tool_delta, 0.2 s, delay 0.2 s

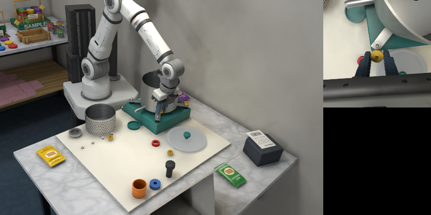R 61 730 1097, -13 98 15, 75 0 66, 24. Base. Camera 872, 5 55 84, 100 -9 0

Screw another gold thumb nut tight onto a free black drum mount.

R510501521500500500494 B500500500
